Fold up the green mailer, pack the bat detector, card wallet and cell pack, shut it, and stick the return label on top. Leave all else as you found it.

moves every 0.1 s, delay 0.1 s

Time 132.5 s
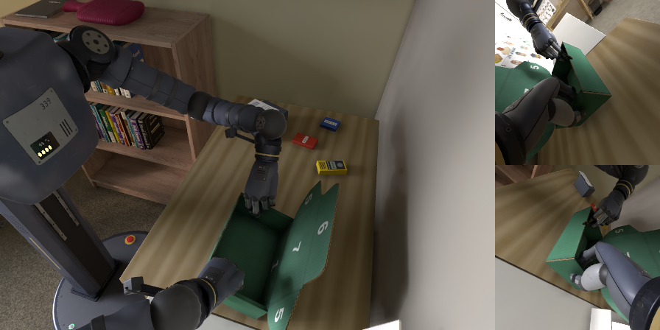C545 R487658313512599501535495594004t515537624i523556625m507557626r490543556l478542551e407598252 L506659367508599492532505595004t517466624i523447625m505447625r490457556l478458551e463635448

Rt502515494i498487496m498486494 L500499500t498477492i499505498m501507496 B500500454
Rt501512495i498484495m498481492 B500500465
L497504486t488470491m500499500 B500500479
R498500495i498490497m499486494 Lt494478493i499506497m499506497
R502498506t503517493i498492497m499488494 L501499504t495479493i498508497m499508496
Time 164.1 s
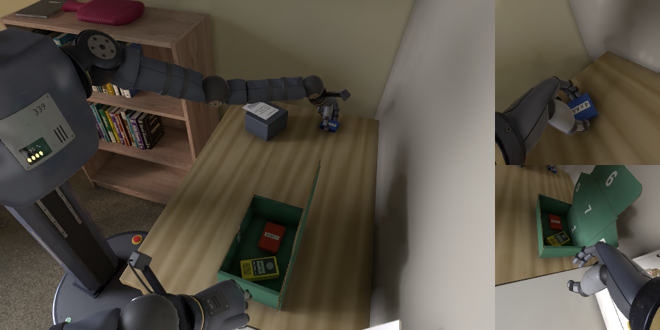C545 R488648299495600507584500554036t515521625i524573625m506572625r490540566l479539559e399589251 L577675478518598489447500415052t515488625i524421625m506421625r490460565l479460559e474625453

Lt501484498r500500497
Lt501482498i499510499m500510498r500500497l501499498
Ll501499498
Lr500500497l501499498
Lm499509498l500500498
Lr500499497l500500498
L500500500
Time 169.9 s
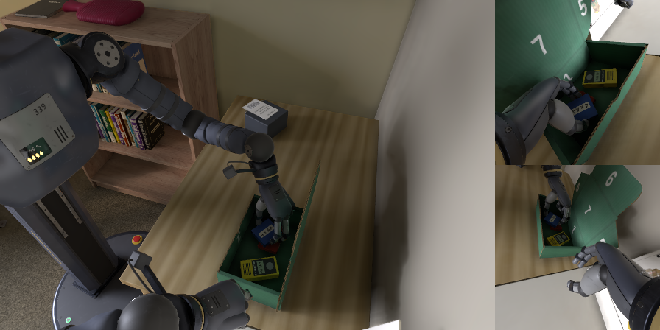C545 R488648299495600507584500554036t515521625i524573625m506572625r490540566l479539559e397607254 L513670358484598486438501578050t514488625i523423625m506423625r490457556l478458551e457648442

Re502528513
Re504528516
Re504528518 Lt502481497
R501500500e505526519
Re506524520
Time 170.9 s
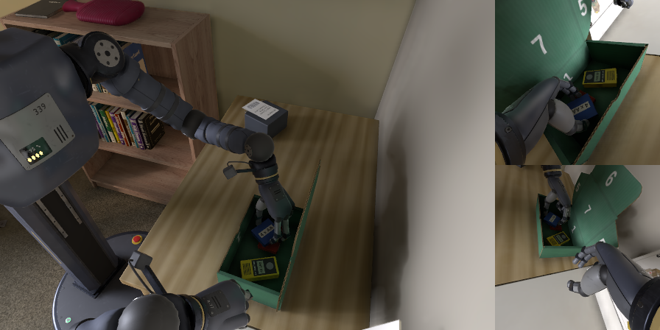C545 R488648299495600507584500554036t515521625i524573625m506572625r490540566l479539559e400628267 L513670358484598486438501578050t515488624i523423625m506423625r490457556l478458551e457648442

R509484513500508493500 Lt500501500i500499500m500499500
R512480516500510492500 Lt500501500i500498500m500498500
R512480516500511491500e506505508 L500498501t500502500i500497500m500497500
R512479516500511491500 L500479500t500503500i500496500m500496500
R511480516500511491500 L500459500t500503500
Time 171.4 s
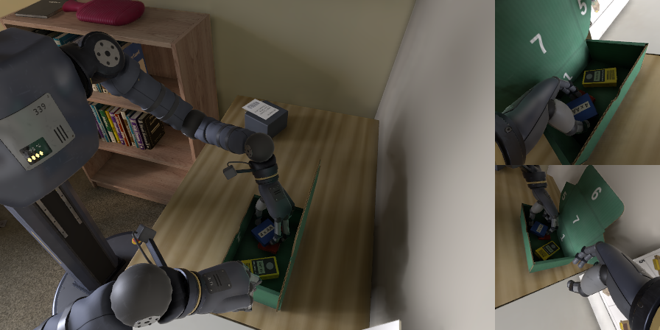C545 R493641305506600507589491544036t515521625i524573625m506572625r490540566l479539559e401630269 L513670358484598487438500578054t515490624i524421625m506421625r490457556l478458551e458648442

R511480515499510491500 L501454501500501499500t500501500i500497500m500497500r500501502l500501501
R511481515499510492500 L500462502500504499500t500499500r500502506l501502504
R512481516500511492500 L501476504500509498500r500501504l500502503
R512480517500511491500 L502489507500514496500r500503504l501502505
R512480516499510491500 L503497509500516495500t500499500r500501505l500500503
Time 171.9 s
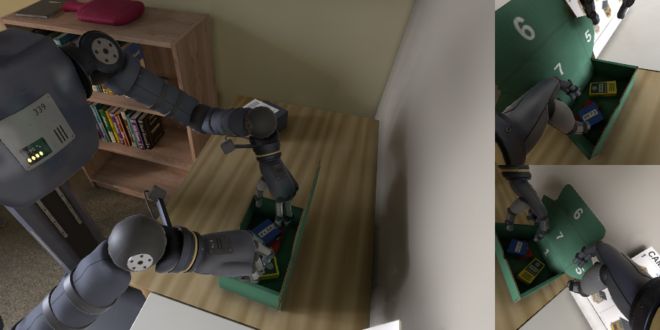C545 R500629314525597504594475523036t515521625i524573625m506572625r490540566l479539559e406631274 L513651359485598488443502582059t515491624i524417625m506417625r490459560l478460554e465642441

R512480516499510491500 L502499509500517494500
R512481516500510491500 L502500509500517494500l500500502
R512481516500511491500e514494512 L502501508500517495500r500500502
R512481516500511491500e515488508 L502502508500516495500r500500501e501497502
R512480516499510491500e516490511 L502502509499516495500l501500501
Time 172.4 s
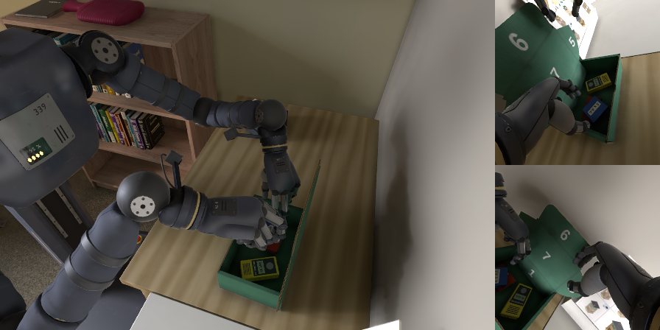C545 R507618323541591497591459505036t515521625i524573625m506572625r490540566l479539559e413630282 L514651364492599492472506596059t515491624i524417625m506417625r490460565l478460558e467638445

R511481516499510492500e517494518 L501502509499517495500
R512480516500511491500e517495521 L502501509500517494500
R512481517500511491500 L502501509500517494500l500501501
R512481516500510491500 L502502509500517495500
R513481516500510491500e517486518 L502502509500516495500
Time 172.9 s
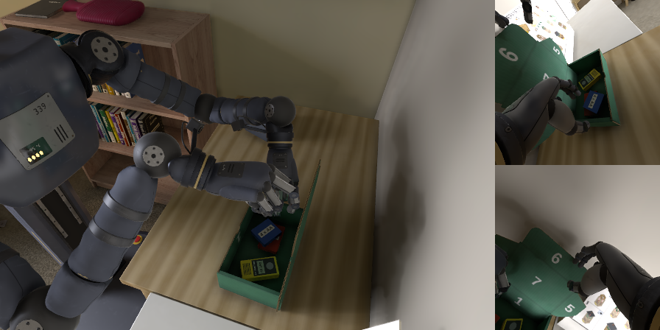C545 R514607331554583487582445487036t515521625i524573625m506572625r490540566l479539559e422626291 L516652369501600492504508600059t515491624i524417625m506417625r490460566l479460559e468637447

R513483515499510492500e517479512 L502504509500516494500
R514489512499509493500e515478508 L502509508500515495500
R516497508500507494500e511481505 L502516506500513496500
R519508500500504496500e507483497 L501530504
R519516495e503486492 L499540501500502499500
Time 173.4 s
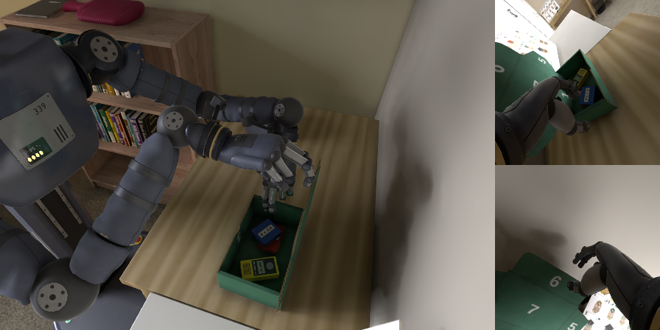C545 R522600338562575477571434474036t515521625i524573625m506572625r490540566l479539559e430616298 L517656374508599491532506595059t515491624i524417625m506417625r490460566l478461560e469635447

R512513494e501491493 L499530500
R504504497
hold
hold
hold
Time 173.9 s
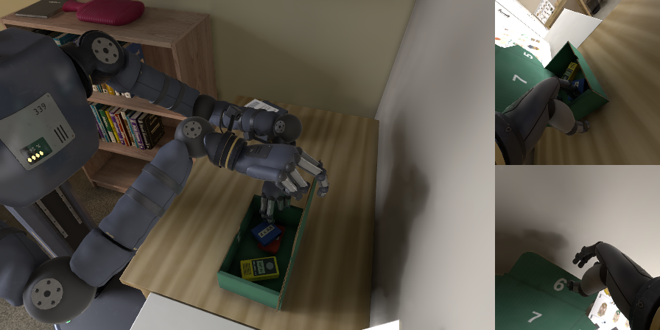C545 R528604336563574476569433474036t515521625i524573625m506572625r490540566l479539559e431612295 L517667374508599491534505594059t515491624i524417625m506417625r490460566l478461560e466638448

hold
R500506500500501500500t500506500i500496501m500495500 L500503499t500495500i500506500m500505500
R499511500 L500505499500501500500
R499513500t500506500i500496501m500495500 L500507500t500495500m500505500
R499512500t500506500i500494500m500495500 L500508500t500496500i500505500m500505500
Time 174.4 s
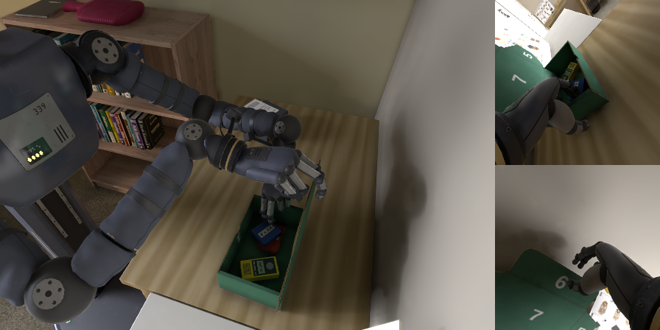C545 R527607337562574476569433473029t515525625i524570626m506569625r490540566l479539559e430614296 L517668374509599491534506594052t515487624i524421625m506420625r490460565l478461560e466639448

R499508500t500505500i500493500m500495500 L500508500501500501500t500496500i500505500m500505500
R499504500500500499500t500505500i500493500m500495500 L500508501t500496500m500505500
R500501501499500498500t500506500i500493500m500495500 Lt500496500i500504500m500505500
R500501501t500506500i500493500m500495500 Lt500496500i500504500m500505500
R499501501499500499500t500506499i499492499m500494499 Lt500496500i500504500m500505500
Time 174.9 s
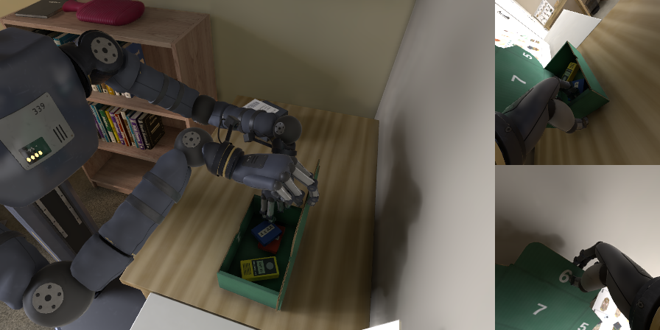C545 R526610337564573475568432473014t515533625i524562626m506562626r490540566l479539559e429616295 L517668373509599490535506594040t515482624i524426625m506427625r490460563l478461560e466639447

R499501501499500498500t500506499i499496499m500494499 Lt500496500i500504500m500505500
R499501501t500501499i499498499m500495500 Lt500496500i500504500m500505500
R498502500499500498500t500503499i500497499m500501500 Lt500495500i500504500m500505500
R495504502497501493500t501513495i499492497m499496497r500500499l500500499 Lt500495500i500504500m500505500
R490507504495501488500t502524490i497487495m499491494r500500497l500500497 Lt500495500i500504500m500505500
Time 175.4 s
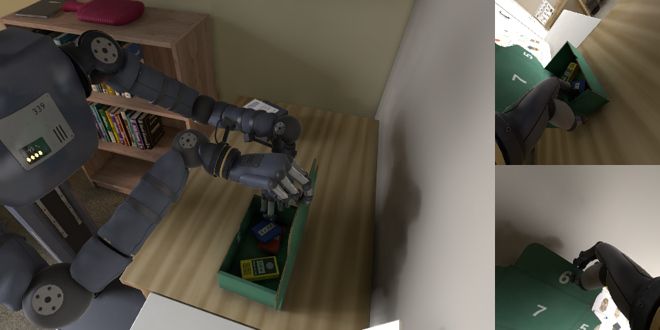C545 R525610337566570474566429475006t515536625i524558626m507556626r490540566l479539559e428617295 L517668373509599490535506594028t515476624i524431625m506435625r490460563l478461560e466639447

R486511506494500486500t503530486i496483493m499487493l501500497e490513493 Lt500495500i500504500m500505500
R485515506494500485500t503527488r500500497 Lt500495500i500505500m500505500
R487519505494500486500r500500497l501501498 Lt500495500i500505500m500505500
R489524505494500487500t503523489m499486493l500500498 L500508501t499495500i500505500m500505500
R493529503495500489500i497484494r500500497l500500498 Lt499495500i500505500m500505500
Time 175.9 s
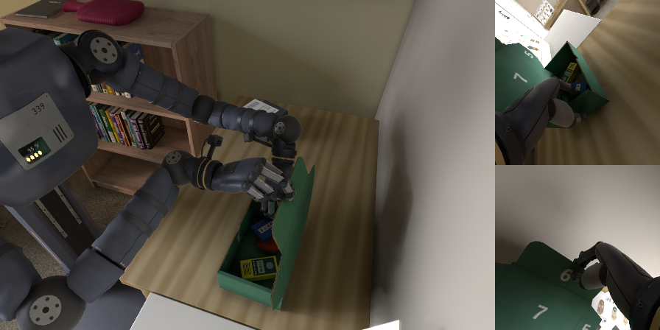C545 R518612340580551469547414481000t515542623i524556625m506556624r491540563l479539556e424625293 L517668373509599490535506594015t516469625i524436625m506442625r490460563l478461560e466639447

R497528501495500491500t503520490r500500497l500500498 Lt500500499i500505500m500505500
R500521500497500495500 Lt500501499i500505500m500500499
Rr499501498l500501498 Li500505500m500499499
Li500505500
Li500505500
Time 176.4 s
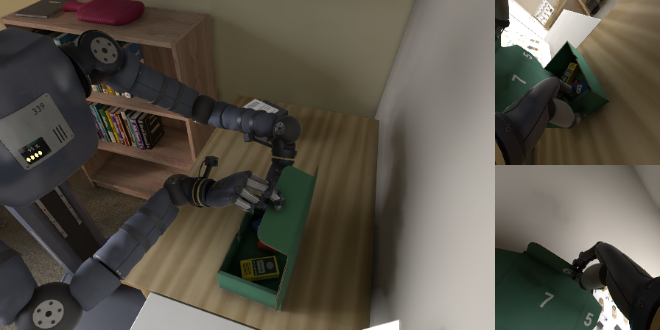C545 R515621341588533466531406488000t515542623i524554625m507555624r491540559l479540553e420630293 L517668373509599490535506594009t515469624i524443625m506445626r490460563l478461560e466639447

Rt503523490r500501498l500501499 L502501500500500500500t500493499i499503499m500503499
Lt502482494i498507496m499508496r500499500l501499498
L501502500t503472489i496512493m499513493r500500497
Lt503472488i497513493r500500497l501499497
Rt504523489m499489494r500502499 Li497513494m499513493r500500497l501500497
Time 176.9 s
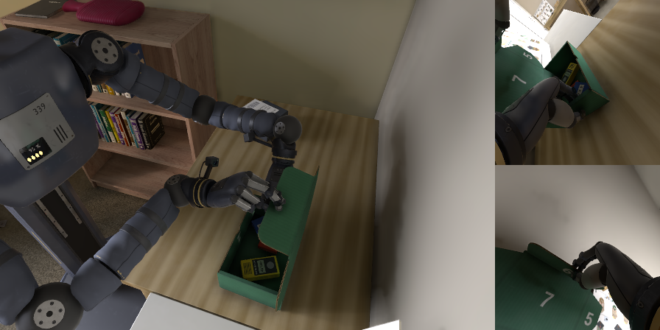C545 R515621341588534466531406488000t515542623i524554625m507554624r490541556l478542551e420630293 L517668373510599490535506594004t515466624i523447625m506447624r490459563l479460558e466639447

Lr500500497
R502505500t502518492i498490496m499491496r500501500 Lt502479492i498510496m501510495r500500498l500500499
R500512501t500506498i499496499m499497499r500499500 Lt502493498i500503499m504504498r500500501l500500501
R498520501t500499500i500501500m499501500 Lt501501500i501499500m503499500
R499524501t500498500i500502500m500502500r500499500 Lt500502500i500498500m500498500
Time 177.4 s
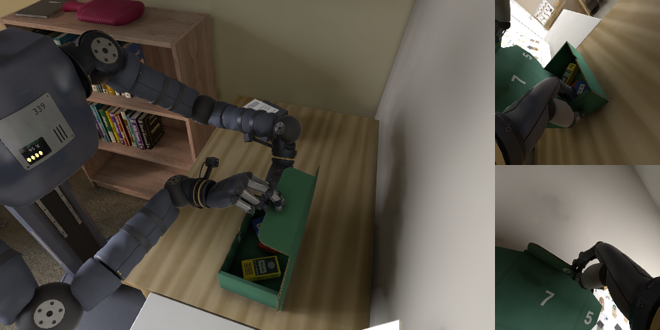C545 R515622341588534466531406488000t515541624i524554625m508555624r490543556l478542551e419631293 L517668373509599490535506594004t514466624i523447625m505447624r490460560l479460556e466639447

R502525499t500498500i500503500m500503500 Lt500503500i500496500m500496500
R506525498t500498499i499503499m500502499 Lt500503500i500495500m500496500
R507522498t500488499i500511499m500509499r500500503l501498502 L501498500t501509500i501486500m500488500r500500502l500500502
R499508501t500487499i500511499m499509499r500499504l501497503e500500500 L501481500501500501500t501507501i501485501m501489501
R490492504t500488500i499508499m499508500r500499507l500498505 L501464502501499502500t500503501i500488501r500500502
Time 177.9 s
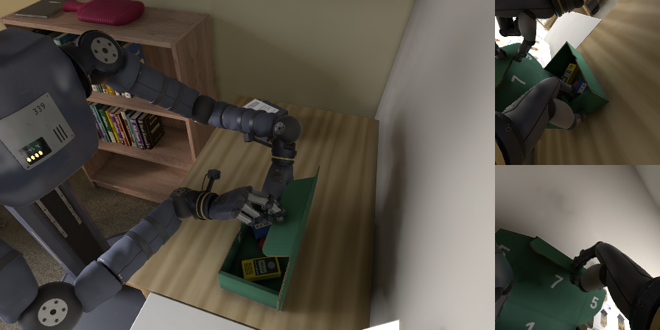C545 R515633341588533466531406488016t515533624i524564626m508565625r490541557l478541552e417635295 L517668373509599490535506594016t515472624i524441624m505440624r490460562l479460557e466639447

R487481505t500496500i499504499m498505500l500499504 L502462506499495504500i500497501r500500502l500500501
R487477505t500501500m498502500r500500503 L503470509497490507500t500499500r500500502
R485474507i499499499m499500500r500500502l501500502 L505480512495487509500i500502500m500499500r500500502
R480475506501500500500t500502501i499498500m500496501r500500502e500496494 L506487514495486510500
R478486492507498503500i500496501m501495501l500500502e491499483 L506492515495485510500
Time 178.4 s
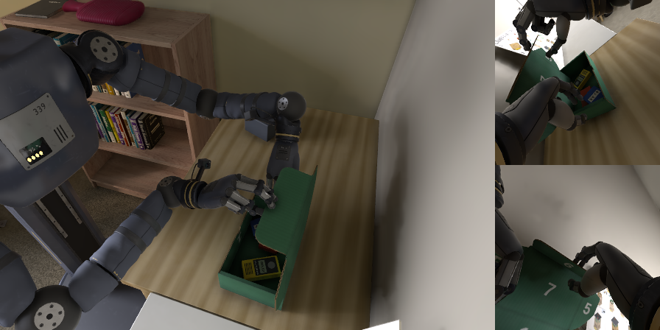C545 R509624344587535466532406487034t515524624i523573624m505574625r490540563l479539557e417634293 L518652377501599487522512597028t515475625i524431626m506432625r490460565l478460559e468634450

R479498475514496506500r500500502e479503472 L506492514495485510500
R479505466517495507500e472505468 L506492513495485510500
R479506465517495507500l500500501e469503467 L506492513495485510500
R480506467517496507500e468501468 L506493514495485510500
R480506468517496507500e466498469 L506492515495485509500
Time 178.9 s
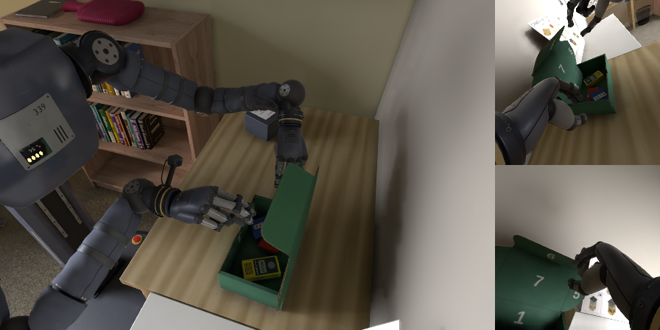C545 R497623332585550482543415469029t515525625i523569625m506569626r490540566l478539559e406635279 L521647384487596476491523597029t515475625i524431625m506431625r490460566l478460559e465635456

R480507467517495507500e464495468 L506492515495485509500
R480507466517495507500e461492468 L506492514495485510500
R480507466517495508500e459488469 L507493512495485510500
R481506467517495508500e459484471 L508494510495485510500
R487507470516495507500e463482475 L510495508494485510500
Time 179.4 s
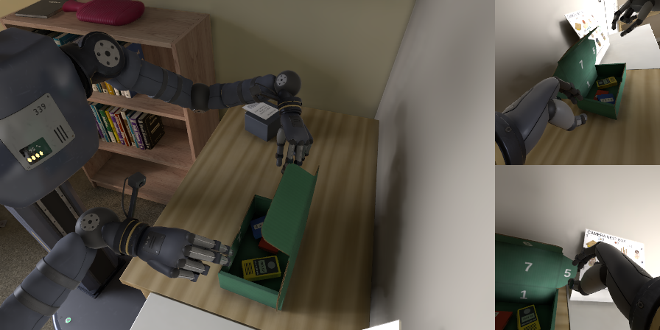C545 R486627315577563507558436450029t515525625i523569625m506569626r490540566l478539560e387631261 L524642391479590461460528587029t515475625i524431625m506431625r490460566l478460559e460636461

R496507472516496507500e471481480 L512495506494485510500
R510507472516496507500 L514496503495485510500
R522507472516495507500 L515497501495486510500
R528507473517495508500 L516497500495486510500
R529506473517495508500 L516496500495485510500
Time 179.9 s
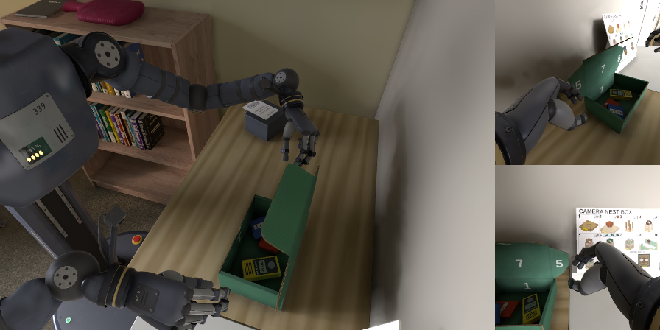C545 R486630302567567531569459440029t515525625i523569625m506569626r490540566l478539560e374622251 L530640394476582447435527571029t515475625i524431625m506431625r490460566l478460559e458638462

R529506473517495507500e513480494 L515496500495485509500
R529507474517495507500e517478495 L515497500495485509500
R528507479516496507500e519479497 L515497500495485510500
R526505486513497506500e522484501 L515497500495485510500
R522503503508498504500e522494505 L515497500495485510500
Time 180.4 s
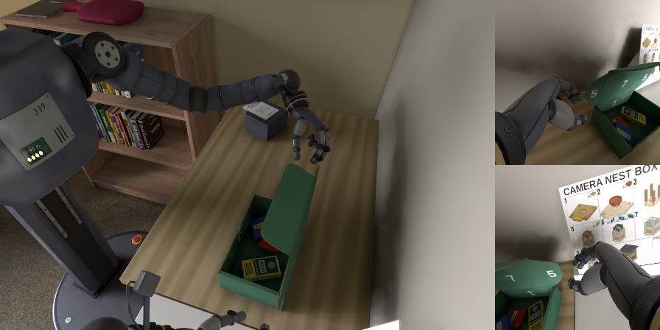C545 R503634288552561560579492439029t515525625i523569625m506569626r490540566l478539560e382611249 L539637393479570432412518544029t515475625i524431625m506431625r490460566l478460559e458639460

R517502518504499502500e520502508 L515497499495485510500
R509501517 L514496497495485510500
L511496494495486509500
L502497483496489506500
L495498474498493504500
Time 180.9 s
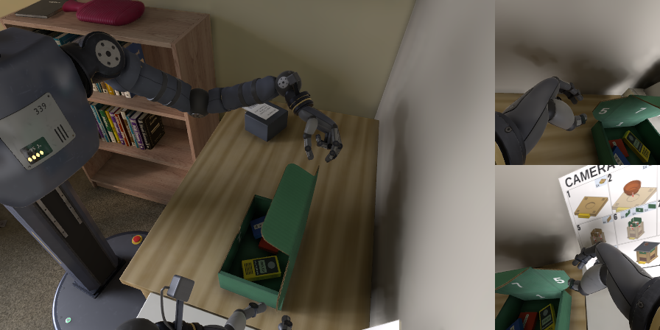C545 R510635293549558566580500440029t515525625i523569625m506569626r490540566l478539560e390610252 L547635392488559420402503517029t515475625i524431625m506431625r490460566l478460559e459640458

L495500481
hold
hold
hold
hold
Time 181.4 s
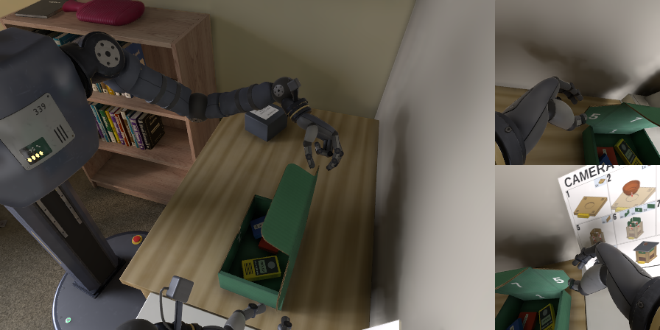C545 R510635292549558566580500440029t515525625i523569625m506569626r490540566l478539560e390610252 L546635384491558419401500511029t515475625i524431625m506431625r490460566l478460559e459641455

hold
R500500500 L490501505503506496500t500508500i500492500m500492500
L480502510507511492500t500516500i500484500m500484500
L477502513509513490500t500524500i500477500m500478500
L477502513509513490500t500523500i500476500m500476500
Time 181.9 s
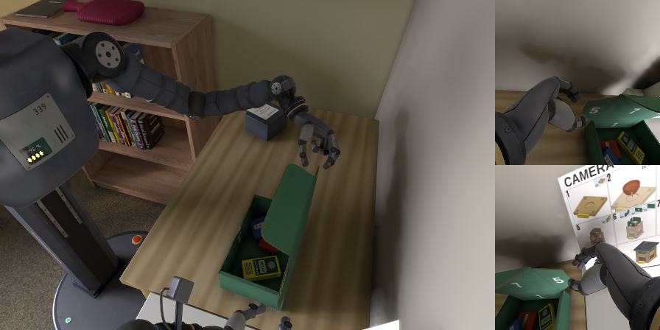C545 R510635292549558566580500440029t515525625i523569625m506569626r490540566l478539560e390610252 L543635386489561421401504517036t515479625i524427626m506427625r490460566l478460559e457641458

L477502512508513491500t500517500
L477503510508514491500
L479503505508514491500
L482504498508513491500
L485505489509513491500
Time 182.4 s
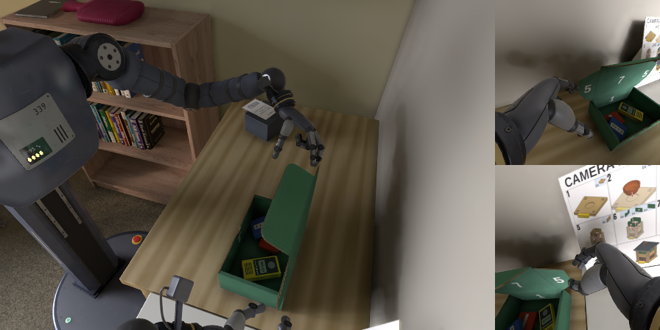C545 R510635293549558566580500440029t515525625i523569625m506569626r490540566l478539560e390610252 L531637392483575436411516542090t515506625i524400626m506401625r490460566l478460559e453639467

L487505480509513490500
L488506476508513490500
L488507475508513491500
L489506475509513491500
L489506475508513490500
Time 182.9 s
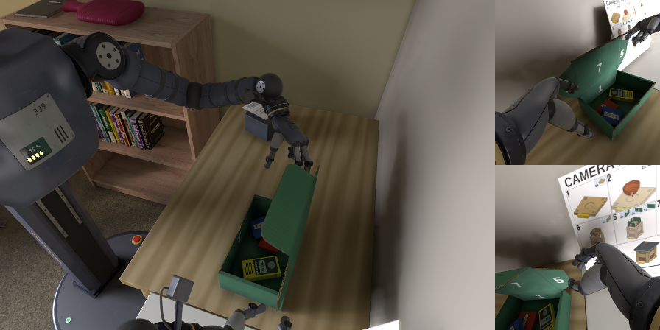C545 R510635292549558566580500440029t515525625i523569625m506569626r490540566l478539560e390610252 L523641383484588456429521567091t515506625i524400626m506400625r490460566l478460559e456638465

L489506475508513490500
L488507475508513491500
L488506475508513491500
L488507475508513490500
L488507475508513490500
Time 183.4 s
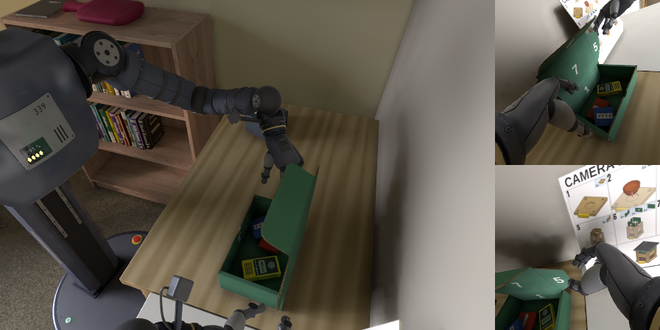C545 R510635293549558566580500440029t515525625i523569625m506569626r490540566l478539560e390610252 L517645370492596474452519585091t515506625i524400626m506400625r490460566l478460559e463637457

L488509476508513491500
L490515481507510493500
L493523488505507495500
L496536495502504497500
L498544500
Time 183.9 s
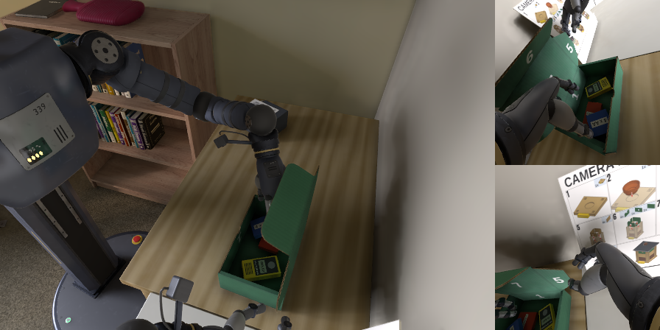C545 R510635292549558566580500440029t515525625i523569625m506569626r490540566l478539560e390610252 L512653359502599488473512595091t515506625i524400626m506400625r490460566l478460559e466637449

L500531502
hold
hold
hold
hold
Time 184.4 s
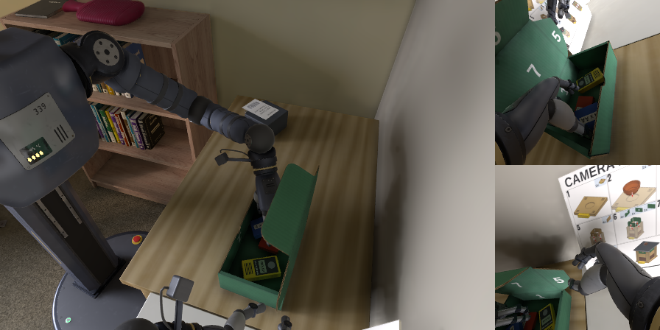C545 R510635293549558566580500440029t515525625i523569625m506569626r490540566l478539560e390610252 L512665359503599488474512596091t515506625i524400626m506400625r490460566l478460559e462641450

hold
L500500501
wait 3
L500509501
L499517501
L499517500
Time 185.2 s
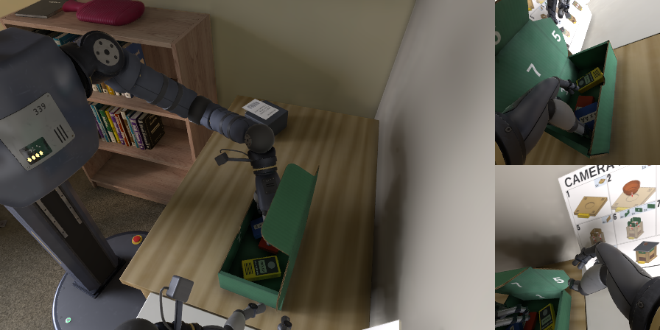C545 R510635292549558566580500440029t515525625i523569625m506569626r490540566l478539560e390610252 L512666360503599488474512596091t515506625i524400626m506400625r490460566l478460559e462641451

L500512500
L500508500
L500504500
L500501500
hold
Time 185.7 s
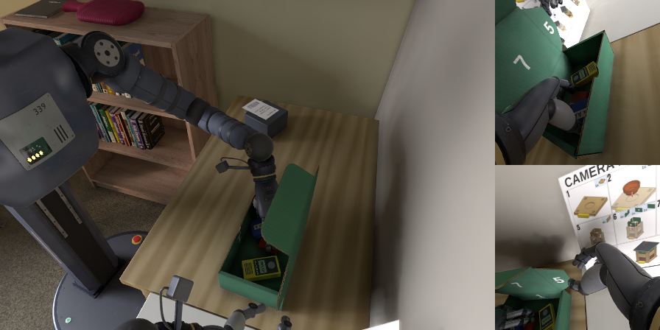C545 R510635293549558566580500440029t515525625i523569625m506569626r490540566l478539560e390610252 L512672360503599488474512596091t515506625i524400626m506400625r490460566l478460559e460643451

hold
Lt500493500i500508500m500508500
Lt500490500i500511500m500512500
Lt500490500i500510500m500512500
Lt500492500i500510500m500512500
Lt500491500i500511500m500512500
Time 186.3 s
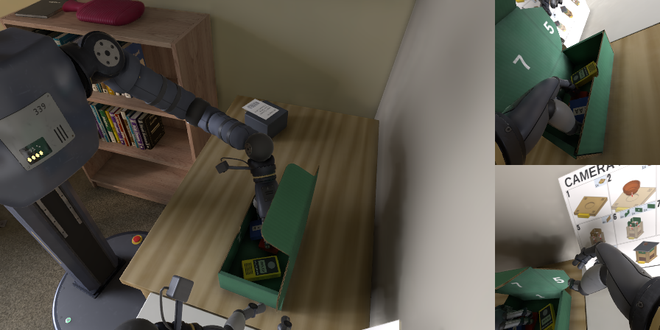C545 R510635293549558566580500440029t515525625i523569625m506569626r490540566l478539560e390610252 L512672360503599488474512596074t515499625i524409626m506409625r490460566l478460559e460643451

Lt500491500i500510500m500512500
Lt500492500i500510500m500505500
Lt500504500i500500499m500505500
Lt501497499i499503499m500501499
Lt501489499i499505499m500504499r500500497l501500498
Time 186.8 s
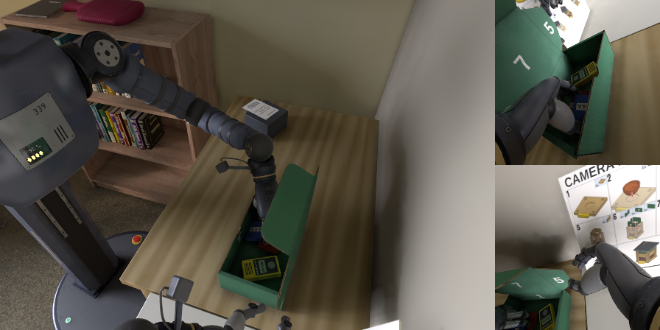C545 R510635292549558566580500440029t515525625i523569625m506569626r490540566l478539560e390610252 L512672360503599488474512596053t515490625i524420626m506424625r490460566l478460559e460643451

Lt501483498i499508499m500506498
Li499509499r500500497l501499497
Lt501483498i499513499m500509498r500500497
Lt501483498i499514498r500500497l500500498
L500499501r500500497l500500498
